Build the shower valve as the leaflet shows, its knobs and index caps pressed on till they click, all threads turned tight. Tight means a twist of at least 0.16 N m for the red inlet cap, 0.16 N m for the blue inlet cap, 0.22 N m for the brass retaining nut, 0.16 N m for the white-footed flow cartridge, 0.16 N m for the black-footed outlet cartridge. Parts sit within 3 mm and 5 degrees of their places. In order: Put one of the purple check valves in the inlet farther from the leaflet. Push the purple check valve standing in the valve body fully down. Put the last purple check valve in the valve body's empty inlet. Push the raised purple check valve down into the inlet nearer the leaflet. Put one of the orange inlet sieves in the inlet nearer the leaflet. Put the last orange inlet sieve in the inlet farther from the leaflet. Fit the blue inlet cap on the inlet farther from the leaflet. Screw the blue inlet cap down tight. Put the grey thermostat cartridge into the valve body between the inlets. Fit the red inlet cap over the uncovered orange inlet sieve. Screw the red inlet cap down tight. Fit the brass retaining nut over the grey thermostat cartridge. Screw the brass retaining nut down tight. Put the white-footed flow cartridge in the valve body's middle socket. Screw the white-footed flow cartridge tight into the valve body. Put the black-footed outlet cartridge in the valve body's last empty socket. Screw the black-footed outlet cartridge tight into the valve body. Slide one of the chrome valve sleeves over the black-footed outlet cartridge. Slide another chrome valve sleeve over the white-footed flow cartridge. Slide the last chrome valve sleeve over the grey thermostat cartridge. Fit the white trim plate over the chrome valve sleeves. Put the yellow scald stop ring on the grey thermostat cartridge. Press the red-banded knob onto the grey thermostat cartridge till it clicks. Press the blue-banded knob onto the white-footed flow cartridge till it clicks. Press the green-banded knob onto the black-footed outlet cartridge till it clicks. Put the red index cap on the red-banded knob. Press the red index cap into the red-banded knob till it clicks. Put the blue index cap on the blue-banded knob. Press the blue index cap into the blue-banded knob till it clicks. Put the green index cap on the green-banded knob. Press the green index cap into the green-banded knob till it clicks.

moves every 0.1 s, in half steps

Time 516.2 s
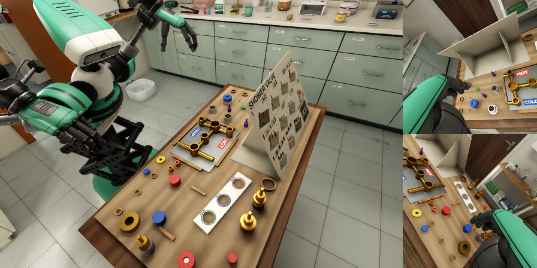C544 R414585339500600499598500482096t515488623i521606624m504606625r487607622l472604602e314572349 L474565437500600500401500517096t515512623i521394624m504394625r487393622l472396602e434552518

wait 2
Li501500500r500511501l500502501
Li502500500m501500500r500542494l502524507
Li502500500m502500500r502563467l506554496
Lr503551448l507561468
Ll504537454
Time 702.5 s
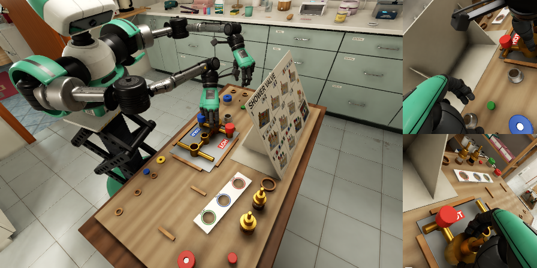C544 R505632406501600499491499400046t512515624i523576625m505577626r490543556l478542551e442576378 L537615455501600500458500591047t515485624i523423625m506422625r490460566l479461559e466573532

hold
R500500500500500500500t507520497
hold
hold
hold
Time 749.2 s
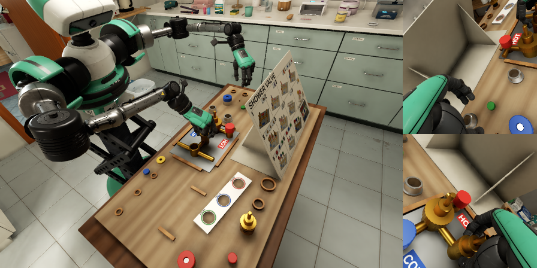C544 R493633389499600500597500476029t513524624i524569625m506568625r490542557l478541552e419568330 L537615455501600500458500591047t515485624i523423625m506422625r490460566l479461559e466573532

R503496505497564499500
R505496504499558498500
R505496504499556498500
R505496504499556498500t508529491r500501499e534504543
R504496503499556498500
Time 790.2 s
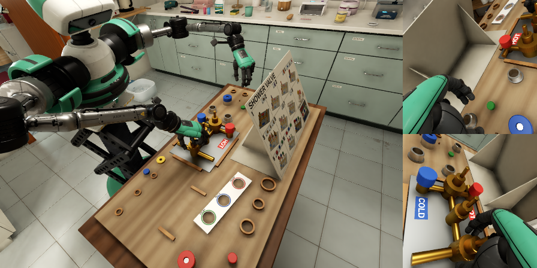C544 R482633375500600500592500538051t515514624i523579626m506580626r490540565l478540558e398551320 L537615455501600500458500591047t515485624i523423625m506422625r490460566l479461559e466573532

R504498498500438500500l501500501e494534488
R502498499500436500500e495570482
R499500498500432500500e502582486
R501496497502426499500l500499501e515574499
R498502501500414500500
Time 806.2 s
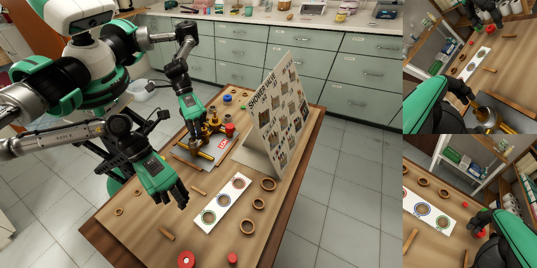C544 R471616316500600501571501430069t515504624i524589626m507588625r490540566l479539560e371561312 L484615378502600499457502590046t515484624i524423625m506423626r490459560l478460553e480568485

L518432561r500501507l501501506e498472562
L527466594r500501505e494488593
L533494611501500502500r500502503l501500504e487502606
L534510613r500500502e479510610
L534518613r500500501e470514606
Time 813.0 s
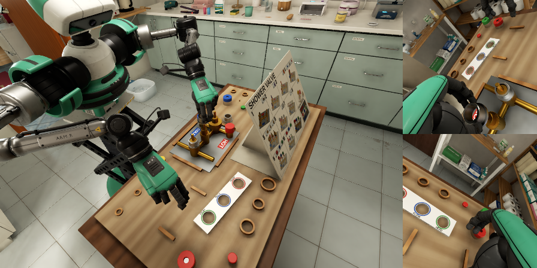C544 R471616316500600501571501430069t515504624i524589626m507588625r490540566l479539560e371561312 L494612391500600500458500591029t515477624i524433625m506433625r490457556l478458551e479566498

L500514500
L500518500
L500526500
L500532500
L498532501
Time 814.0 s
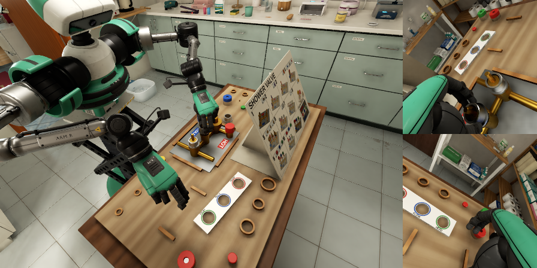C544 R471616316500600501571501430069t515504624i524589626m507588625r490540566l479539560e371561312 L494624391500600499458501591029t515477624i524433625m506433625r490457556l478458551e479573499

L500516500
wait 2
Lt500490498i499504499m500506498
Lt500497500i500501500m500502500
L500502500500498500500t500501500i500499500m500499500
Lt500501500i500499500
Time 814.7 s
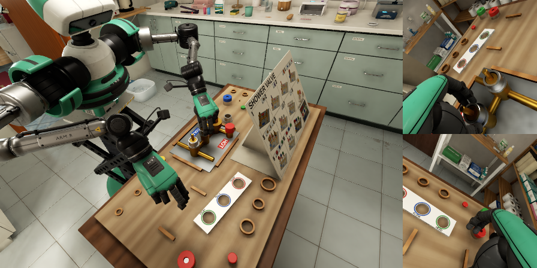C544 R471616316500600501571501430069t515504624i524589626m507588625r490540566l479539560e371561312 L494627391500600499458501591031t515478624i524432625m506433625r490457556l478458551e479574498

Lt500502500i500498500m500498500
L498494501500498500500t500502500i500497500m500498500
L498470501t500505500i500494500m500493500r500501501l500501501e501480502
L503444505t500505500i500493500m500492500r500501502l500500503e500468504
L519432524t500503500i500494500m500493500r500501505l500501503
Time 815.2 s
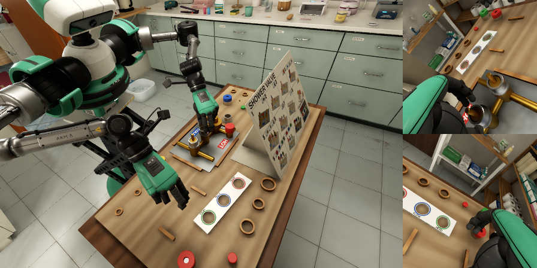C544 R471616316500600501571501430069t515504624i524589626m507588625r490540566l479539560e371561312 L494622391500600499456501590043t515483624i524426625m506426625r490458557l478459552e479571499

L537438549r500501504l501502506
L557466574501502502500r500501506
L571496594r500501505l500500503
L575522601500502500500r500501504l500500502e478512570
L572538595502502499500r500500502
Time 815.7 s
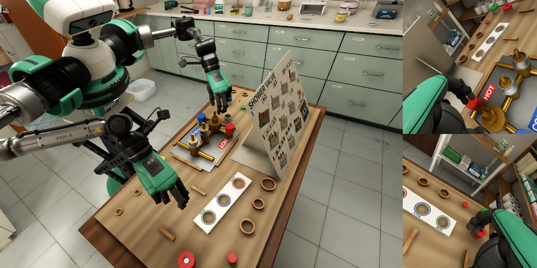C544 R471616316500600501571501430069t515504624i524589626m507588625r490540566l479539560e371561312 L509616411499600499457500590047t515484624i524422625m506422626r490460565l478460558e475570515

L562558580r500500501
L547574564r500500501l501500501
L527574538
L513560516
L504534503
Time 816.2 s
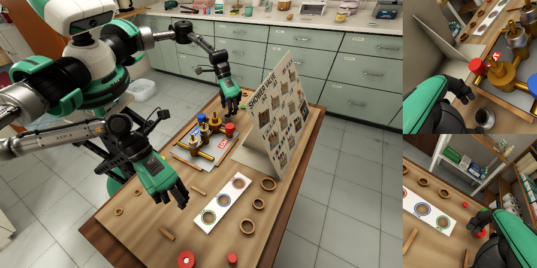C544 R471616316500600501571501430069t515504624i524589626m507588625r490540566l479539560e371562312 L520633426499600500458500591047t515484624i524422625m506422626r490460566l479461560e472577522

L500512500
hold
hold
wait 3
L497498499
hold
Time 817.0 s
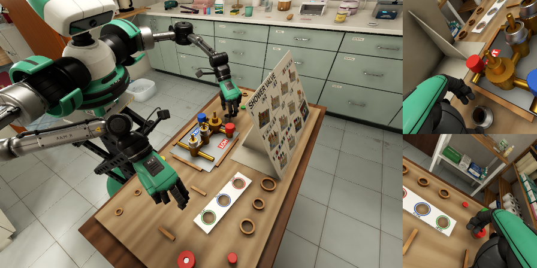C544 R471616316500600501571501430069t515504624i524589626m507588625r490540566l479539560e371562312 L520634426500600500458500591047t515484624i524422625m506422626r490460566l479461560e472577522

hold
hold
L503518501
L503536501e502506495
L501538502
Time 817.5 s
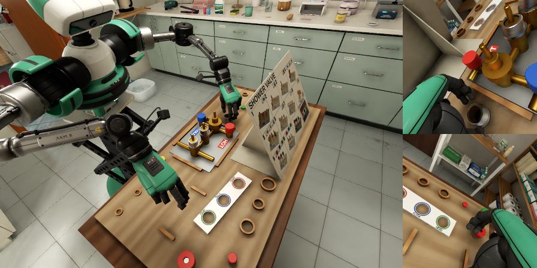C544 R471616316500600501571501430069t515504624i524589626m507588625r490540566l479539560e371561312 L520638426499600500458499591047t515484624i524422625m506422626r490460566l479461560e472578521

L500524500
L500514500
hold
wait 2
Lt500495500i500505500m500505500
hold
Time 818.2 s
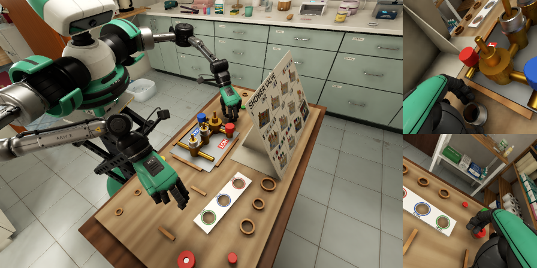C544 R471616316500600501571501430069t515504624i524589626m507588625r490540566l479539560e371561312 L520641426500600500458500591045t515483624i524423625m506423626r490460566l479461560e472579521

Lt500495500i500505500m500505500
Lt500496500i500505500m500505500
Lt500496500i500505500m500505500
Lt500496500i500505500m500505500
Lt500495500i500505500m500506500
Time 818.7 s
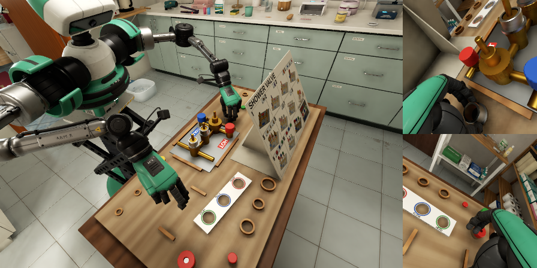C544 R471616316500600501571501430069t515504624i524589626m507588625r490540566l479539560e371561312 L520641426500600500458500591031t515477625i524431626m506431626r490460566l479461560e472579521

Lt500498500i500501500m500501500
Lt500493498i499502499m500502498r500500499l500500499
Lt501487497i499504499m500504498r500500497l500500497
L497488499t501486497i499506499m500506498
L495470496500496500500i499507498m500507498r500500497l501500497
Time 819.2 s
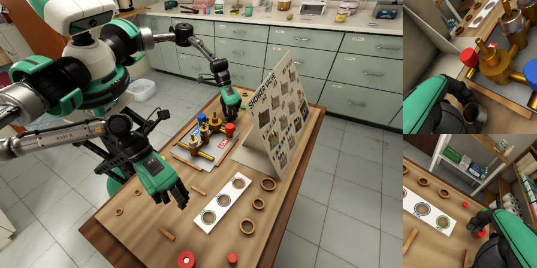C544 R471616316500600501571501430069t515504624i524589626m507588625r490540566l479539560e371561312 L520640426500600500457500590029t515475624i524431626m506432625r490460563l479461557e472579521

L489446488i499508498r500500497l501499498
L481428476l501499498
L474414468r500500497l500500498
L467404463e510462484
L465402459500502500500t501487497r500499497l500500498e511458478
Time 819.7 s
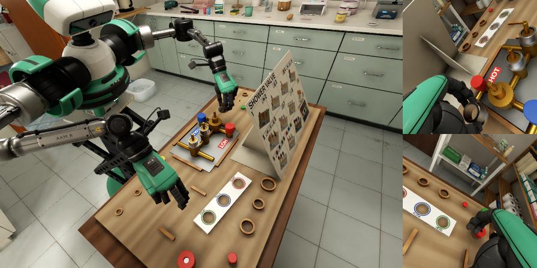C544 R471616316500600501571501430069t515504624i524589626m507588625r490540566l479539560e371561312 L514619418500600500456500590029t515476624i524432625m506432625r490460559l479460554e473572519

L462404457e512460471
L462428457500502500500
L463466459500502500500r499499498l500499498
L473506469500502500500
L487528484
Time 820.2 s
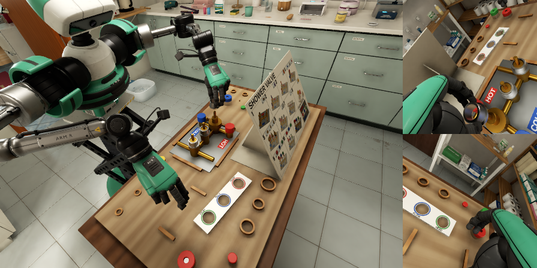C544 R471616316500600501571501430069t515504624i524589626m507588625r490540566l479539560e371562312 L505608408500600500458500591029t515476624i524432625m506432625r490458557l478459551e476566512

L497530495r500498499l500499499
hold
hold
hold
L498510501
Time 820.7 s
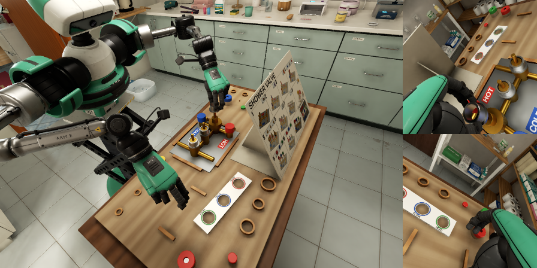C544 R471616316500600501571501430069t515504624i524589626m507588625r490540566l479539560e371562312 L505612408500600500458500591029t515476624i524432625m506432625r490457556l478458550e476568512

L498520501
L500528500
L500530500
L500532500
L500530500
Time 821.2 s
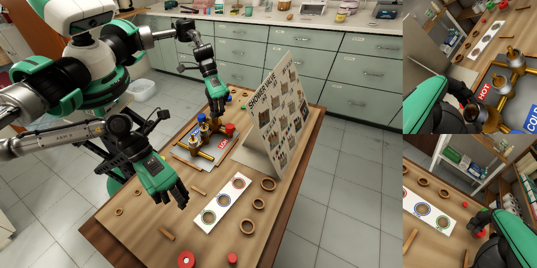C544 R471616316500600501571501430069t515504624i524589626m507588625r490540566l479539560e371562312 L505620408500600500458500591029t515476624i524432625m506432625r490457556l478458550e476571512

L500528500e499504503
L498528501
L498526501
L498528501
L500518500
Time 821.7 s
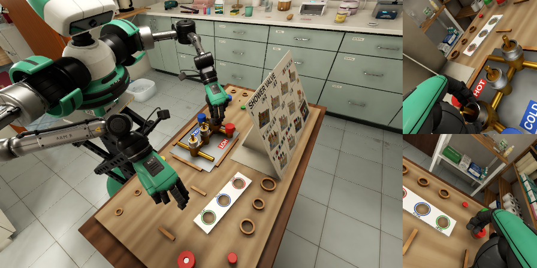C544 R471616316500600501571501430069t515504624i524589626m507588625r490540566l479539560e371562312 L505626408500600500458500591029t515476624i524432625m506432625r490457556l478458550e476573512

L500506500
hold
hold
R519510506 Lt501493499i500503499m500503499
R541520510 Lt500499500i500501500m500501500
R565532516 L500500500500502500500t500501500i500499500m500499500
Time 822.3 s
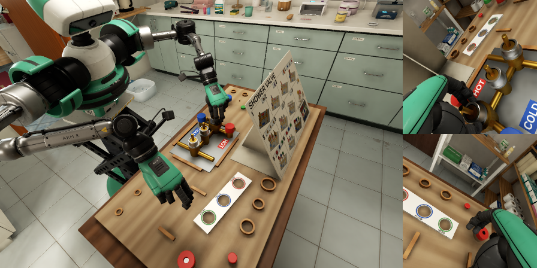C544 R475618317500600501571501430069t515504624i524589626m507588625r490540566l479539560e375561312 L505627408500600500458500591030t515476625i524431625m506432626r490457556l478458550e476574512

R580538519e585482516 Lt500502500i500498500m500498500
R588544522 L500500500500502500500t500502500i500498500m500498500
R591546523497498499500 L501496502t500502500i500497500m500497500
R585550521 L500478500t500506500i500493500m500493500r500502504l500501503
R575546519 L501454502r500501503
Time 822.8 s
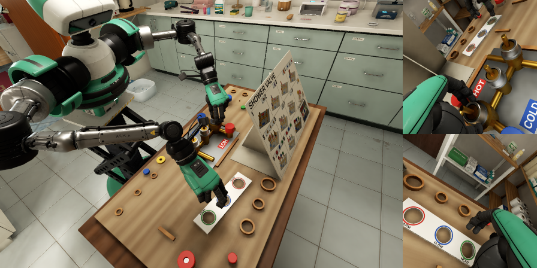C544 R495629322499600500572501431069t515504624i524589626m507588625r490540566l479539560e400560319 L505627408500600500459500591036t515479625i524428625m506429626r490457556l478458551e476573512

R557540513 L501432511r500502507l501502506
R537532510 L503422528t500501500r500500504l500501503
R516518505 L508440559r500500504l501502503
L515466589r500500502l501501503
L518488603500498500500r500500502e459498578
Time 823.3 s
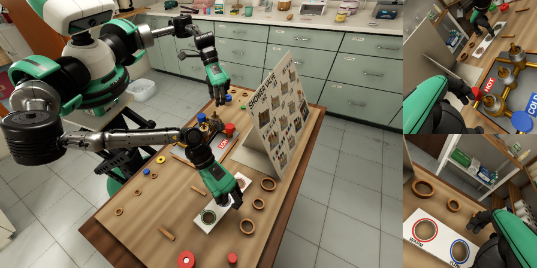C544 R506637324499600499572500431069t515504624i524589626m507588625r490540566l479539560e409564323 L507611417500600500459500591046t515484625i524423625m506423626r490458563l478461557e472569522

Re500492500 L517500602e455500573
L515518580r500501501l500500501e464506552
L510532554501500502500r500501501
L505528527
Lr500500501
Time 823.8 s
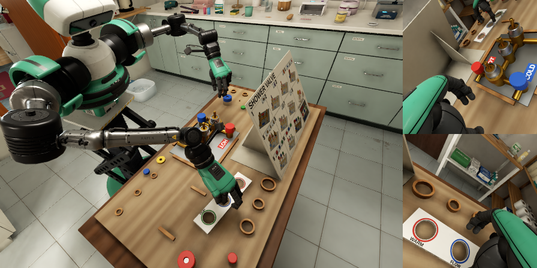C544 R506637324500600499572500431069t515504624i524589626m507588625r490540566l479539560e409563323 L510615438500600500458500591046t515484625i524423625m506423626r490459565l479461559e463570535

Lr500500501
hold
R500502500
R501518502
R501536502500498500500
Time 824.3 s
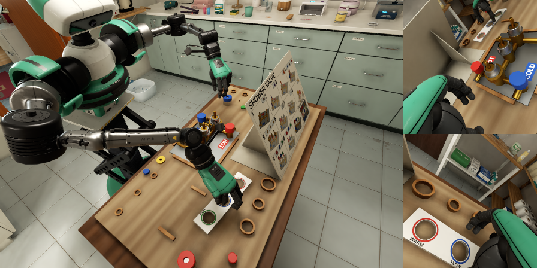C544 R506639324500600499572500431069t515504624i524589626m507588625r490540566l479539560e409563324 L510615438500600500458500591046t515484625i524423625m506423626r490459566l479461559e463570535

R501536502
R500526500
R500512500 L498498501
hold
hold
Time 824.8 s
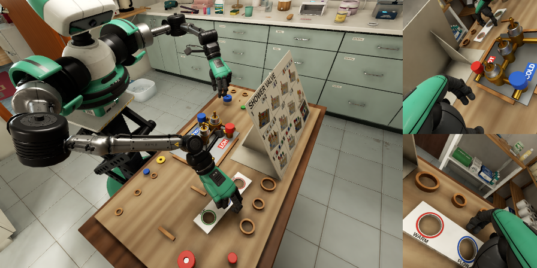C544 R506644324500600499573499431069t515504624i524589626m507589625r490540566l479539560e410566324 L510615438500600500458500591046t515484625i524423625m506423626r490459566l479461559e463570535

Ri499500500
Rt500504501i499498500m500497501
Rt500506501i500496500m500495501
Rt500506500
R498502501t500503500i500496500m500495500
R498502501t500503500i500495500m500495500
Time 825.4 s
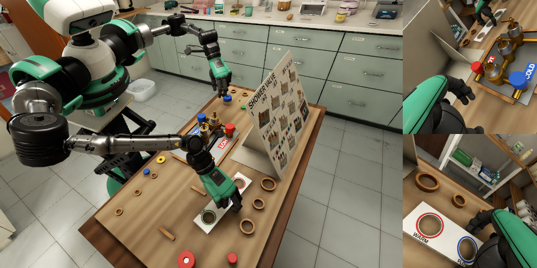C544 R507644324500600499573499431062t515509625i524585626m507587626r490540566l479539560e410566324 L510615438500600500458500591046t515484625i524423625m506423626r490459566l479461559e463570535

Rt500504500
R498500501i500495500m500495500
Ri500500499m500495500
Rt500499500m500495500
Rm500495500
Ri500500501m500494500
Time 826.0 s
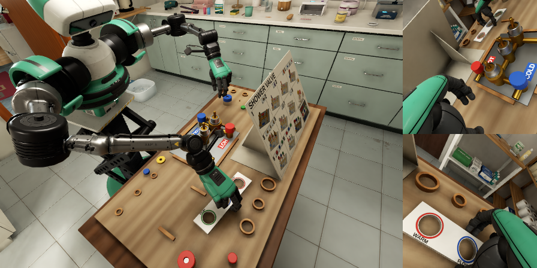C544 R506644324500600499573500431057t515510625i524582625m507582626r490540566l479539560e410566324 L510615438500600500458500591046t515484625i524423625m506423626r490459566l479461559e463570535

Rt500502500i500499501m500499500
Rt500507499i500497500m500497499r500500498l500501498
Rt501508500i500496500r500500497l501500497
Ri500496500m500495499l501501497
Rt500507500i499496500r500500497l501501498
Rr500500497l500500498
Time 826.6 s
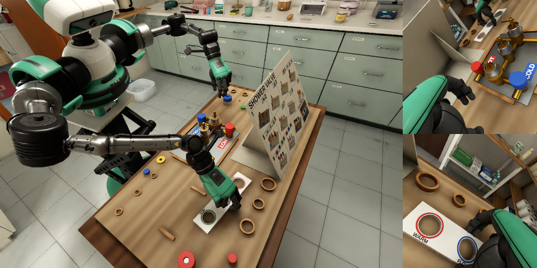C544 R506644324500600499573500431054t515512625i524581626m507581625r490540563l479540556e410566324 L510615438500600500458500591046t515484625i524423625m506423626r490459566l479461559e463570535

Rl500500498
Rr500500497l500500498
R500498500
R499490503r500501498l500501498
R498482505
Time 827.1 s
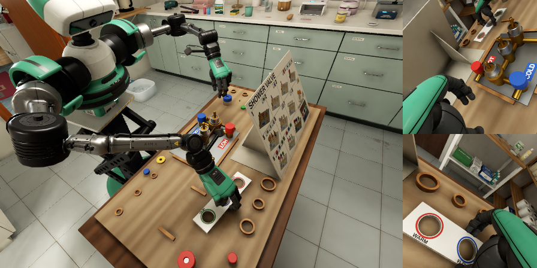C544 R506643325499600499573500431054t515511625i523581626m507581625r490541559l479540553e410566324 L510615438500600500458500591046t515484625i524423625m506423626r490459566l479461559e463570535

R497472515
R495464530500498500500r499501499
R490456550500496500500
R485452566500496500500
R483450576500496500500e497470504
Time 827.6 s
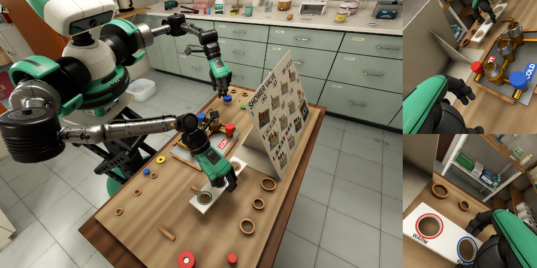C544 R504633337500600499574500433054t515511625i523581626m507581625r490542558l478541552e409562323 L510615438500600500458500591046t515484625i524423625m506423626r490459566l479461559e463570535

R483450581500494500500e505468509
R483452583500494500500e508472511
R483454583501494502500e512474514
R483452583503494501500
R483454583501494502500
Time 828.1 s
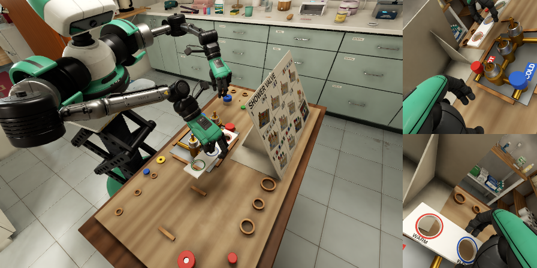C544 R500620359500600500578500437054t515511625i523581626m507581625r490542558l478541552e411554326 L510615438500600500458500591046t515484625i524423625m506423626r490459566l479461559e463571535

R484452585500494500500
R484456585500494500500
R484458585500494500500e522472529
R481462584501494502500e524472533
R483476579501494502500e523478531
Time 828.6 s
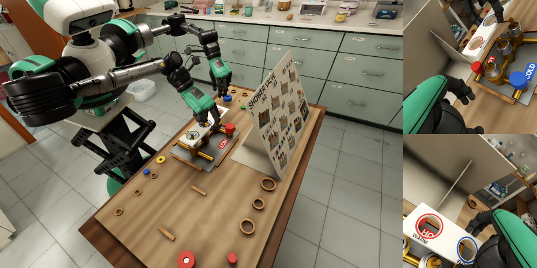C544 R495609382500600500581500441054t515511625i523581626m507581625r490542558l478541552e417548334 L510615438500600500458500591046t515484625i524423625m506423626r490459566l479461559e463570535

R485494571
R491514548500498500500
R496526522
R497530506
R498528501
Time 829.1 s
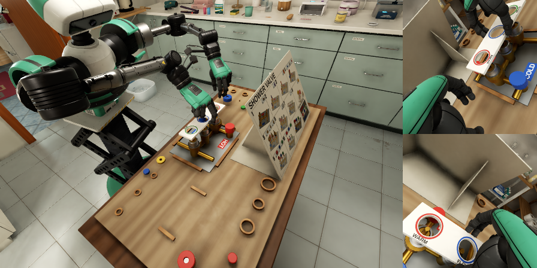C544 R494614390500600500582500442054t515511625i523581626m507581625r490542558l478541552e422548339 L510615438500600500458500591046t515484625i524423625m506423626r490459566l479461559e463570535

R500528500
R500528500502498499500
R500526500
R500522500500500500500
R500512500
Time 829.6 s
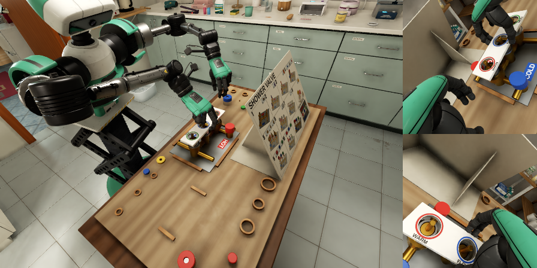C544 R494621390500600500582500443054t515511625i523581626m507581625r490542558l478541552e423552338 L510615438500600500458500591046t515484625i524423625m506423626r490459566l479461559e463570535

Re502496504
hold
R498498501
hold
R499500498502500499500
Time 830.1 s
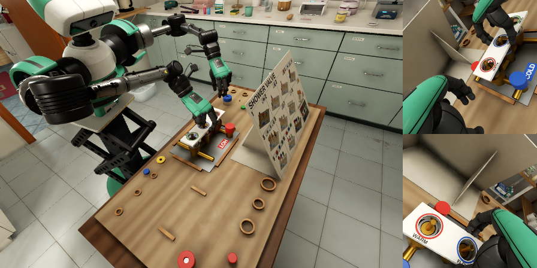C544 R494621390500600500582500443054t515511625i523581626m507581625r490542558l478541552e423551339 L510615438500600500458500591046t515484625i524423625m506423626r490459566l479461559e463571535

R499504498504500498500
R500508500
R500512500
R500516500
R500520500
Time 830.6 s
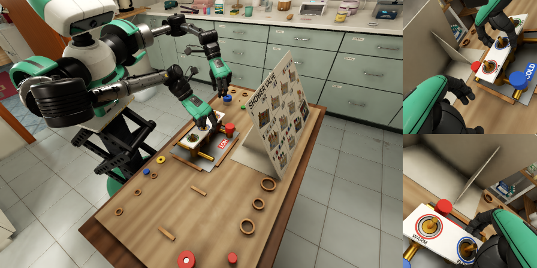C544 R494625390501600502582500443054t515511625i523581626m507581625r490542558l478541552e423553338 L510615438500600500458500591046t515484625i524423625m506423626r490459566l479461559e463571535

R500522500
R499522498
R500512500
hold
R498500501
hold
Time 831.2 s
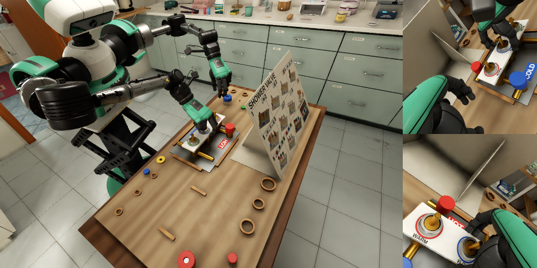C544 R494628390501600502582500443054t515511625i523581626m507581625r490542558l478541552e424555338 L510615438500600500458500591046t515484625i524423625m506423626r490459566l479461559e464571535

hold
Rt499507499i501496499m499496499r500501499
Rt500504500i500498500m500498500 L506500508t500505500i499495500m500495500
R500500500500498500500t500501500i499500500m501500500r500499500 L514500522
Rt500499500i499501500m500501500r500499500 L522498534i500496500
Rt500499500i500502500m500502500 L528498540
Rt500498500i500503500m500503500 L522500534
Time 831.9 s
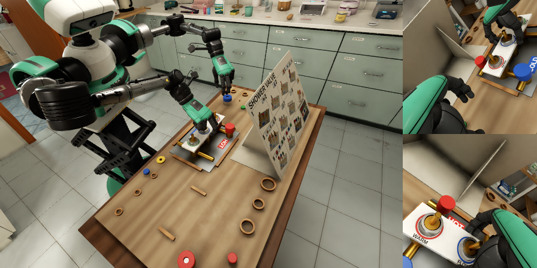C544 R494628390501600502583500444057t514510625i523582625m507582625r490541558l478541552e424555338 L514615444500600500458500591055t515488625i524418625m506418626r490459566l479461559e461571538

R500500500500498500500t500497500i500503500m500503500 L511500517
R500484500t501496500i500505500m500505500r500500502l500499502
R499456498r500498503l500499504e490474498
R497422499500498500500r500499506l500499503e481458494
R495394498500494500500e473454492
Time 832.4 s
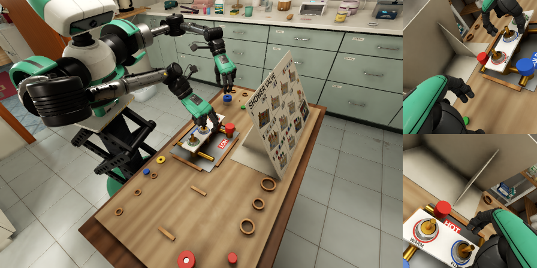C544 R494622390501600502583500444066t515506625i523587625m507587625r490540560l478540555e422550337 L516615446500600500458500591055t515488625i524418625m506418626r490459566l479461559e461571538

R479402491500478500500r500500504l501500502e456466471 L498500501
R458434479498452501500l500500503e428488440
R441478470500432500500r500500502l500500502e409512425
R435518466500426500500l500500502e400536421
R433542467500424500500l501500501e402550434
